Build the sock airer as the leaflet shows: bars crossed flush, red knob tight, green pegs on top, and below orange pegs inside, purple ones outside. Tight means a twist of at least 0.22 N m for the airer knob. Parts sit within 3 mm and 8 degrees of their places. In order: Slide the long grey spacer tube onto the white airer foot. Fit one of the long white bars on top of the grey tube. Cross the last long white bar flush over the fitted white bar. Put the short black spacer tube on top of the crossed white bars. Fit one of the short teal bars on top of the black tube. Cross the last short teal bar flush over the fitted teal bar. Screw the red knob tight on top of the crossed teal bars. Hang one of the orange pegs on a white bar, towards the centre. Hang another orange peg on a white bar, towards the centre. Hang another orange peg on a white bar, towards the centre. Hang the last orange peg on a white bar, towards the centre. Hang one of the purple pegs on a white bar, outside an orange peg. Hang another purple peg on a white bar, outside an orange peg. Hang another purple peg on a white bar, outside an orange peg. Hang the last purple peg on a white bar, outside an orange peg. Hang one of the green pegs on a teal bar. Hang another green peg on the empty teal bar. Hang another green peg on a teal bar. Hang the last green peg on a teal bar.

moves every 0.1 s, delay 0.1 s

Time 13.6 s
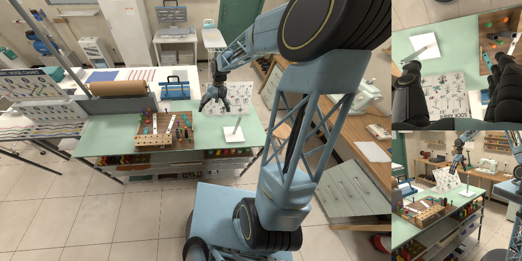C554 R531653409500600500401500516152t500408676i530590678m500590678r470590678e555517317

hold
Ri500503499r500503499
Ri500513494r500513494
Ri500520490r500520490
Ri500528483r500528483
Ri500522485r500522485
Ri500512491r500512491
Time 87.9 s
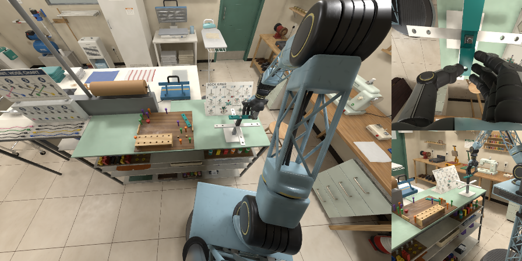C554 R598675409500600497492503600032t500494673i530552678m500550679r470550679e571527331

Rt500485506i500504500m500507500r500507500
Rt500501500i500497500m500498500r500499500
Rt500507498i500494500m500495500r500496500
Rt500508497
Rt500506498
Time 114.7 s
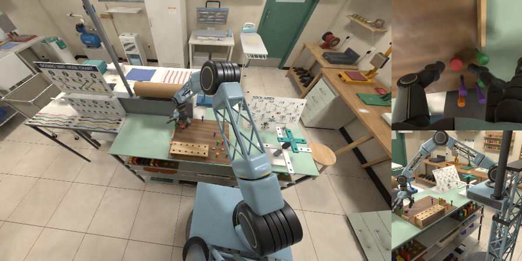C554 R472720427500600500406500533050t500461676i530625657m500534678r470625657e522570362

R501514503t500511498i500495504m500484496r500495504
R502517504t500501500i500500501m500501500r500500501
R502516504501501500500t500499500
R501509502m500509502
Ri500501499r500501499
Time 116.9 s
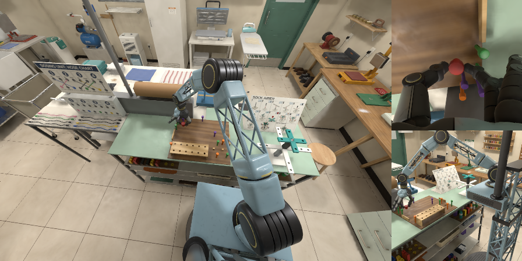C554 R476712428500600501405499531029t500472675i530611668m500525678r470610669e528562358

R560480479499491500500i500495503r500494504
R561480478499491500500
R559481477499491499500i500498501r500496502
R559481478499491499500i500497502r500498501
R560482479499490500500
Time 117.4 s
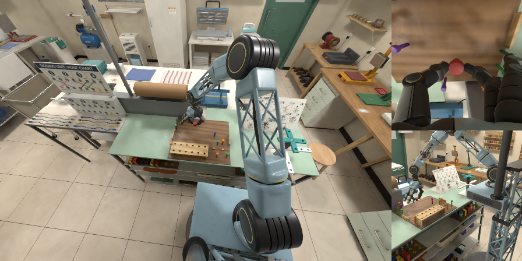C554 R505702417500600501401500516029t500472676i530606671m500525678r470603673e549545350

R561481478499491500500i500497502r500497501
R561481478499491500500i500499500r500497501
R559481478499491499500
R560482479499491499500r500496502
R560481479499491500500i500497501r500495502
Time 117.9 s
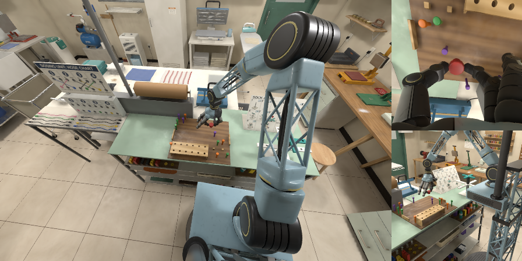C554 R537692405500600501400500498029t500472676i530603673m500525678r470600674e569532337

R560481478499491500500i500496502
R560481478500491500500i500495502r500497501
R559482478500491500500i500495502
R559481479499491500500
R560481479499491499500i500497501
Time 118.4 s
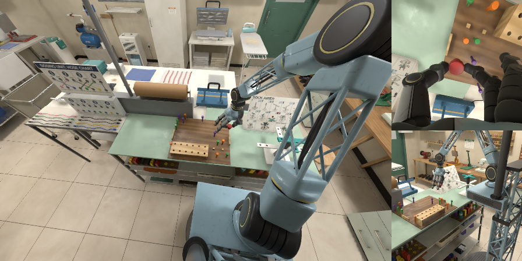C554 R568682394500600501402500482029t500472676i530597675m500525678r470595676e588523320

R560482479499491499500
R559482478500491500500
R559483478500492500500
R560483478500493500500
R560485478499493500500
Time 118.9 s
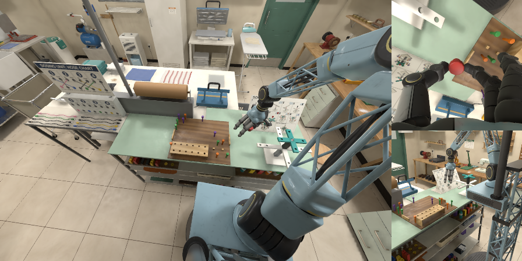C554 R599673383500600501406500466029t500472676i530595676m500525678r470595676e600518302

R560487478499492499500
R561489478500491499500
R561490478500488500500
R561491478500484500500
R557493480500482499500
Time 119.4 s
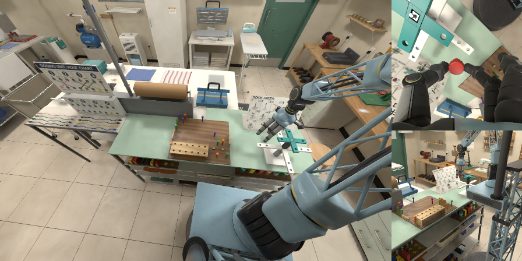C554 R631666372499600501414500449029t500472676i530595676m500525678r470595676e612518288

R549494483500482499500
R536495487500485499500
R525497492500490499500
R513499496500495499500
hold
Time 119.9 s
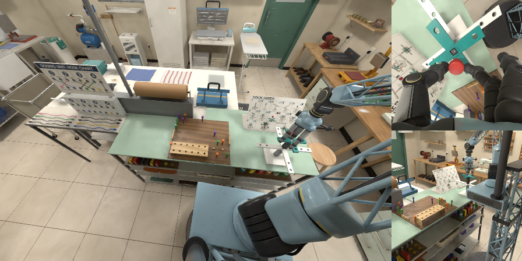C554 R651664364500600501430501429029t500472676i530595676m500525678r470595676e619520281

hold
hold
R505503497
R509506495
R508509496
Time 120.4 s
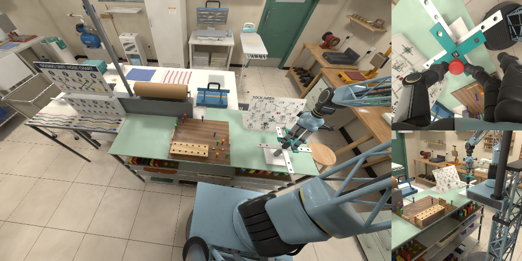C554 R652665364500600501430501428029t500472676i530595676m500525678r470595676e621521281

R503510498
hold
R499502500
hold
hold
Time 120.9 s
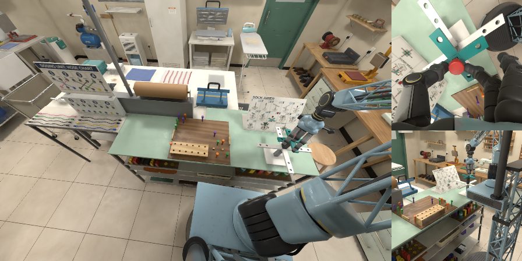C554 R654668363500600501430501428029t500472676i530595676m500525678r470595676e622522282

hold
R500501500
R500502500
R500503500
R500503500
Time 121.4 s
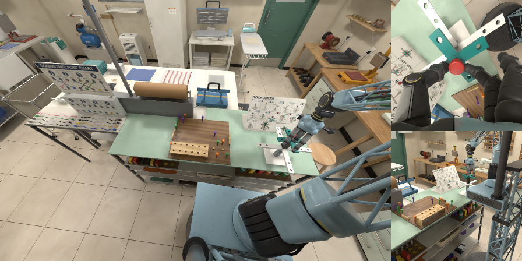C554 R654669363500600501430501428029t500472676i530595676m500525678r470595676e622522282

hold
R499502500
hold
R500500500
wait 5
R499500500500514500500
R499500500500528501500t500517494i500501500m500476491r500501500
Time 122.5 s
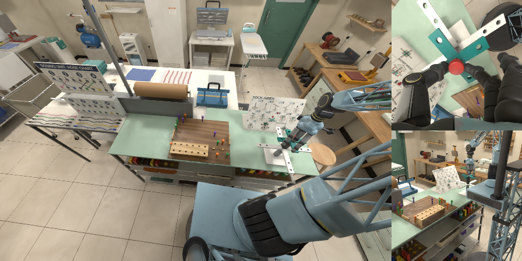C554 R654669363500600501429501429029t500472676i530595676m500524677r470595676e622522283

R499500500500540501500t500519493m500473489
R499500500499546500500t500520493m500472489
R499500500499549500500i500499500r500499500
R499500500500549500500
R499500500500550500500m500473489
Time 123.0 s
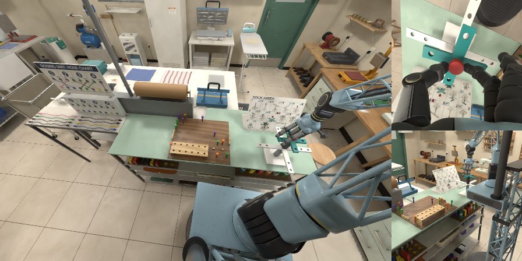C554 R654669363500600500400500499028t500472675i530595676m500524677r470595676e614520289

R499500500500550501500
R499500500500550501500
R499500500500550500500
R498500500499549500500
R498500500500549501500
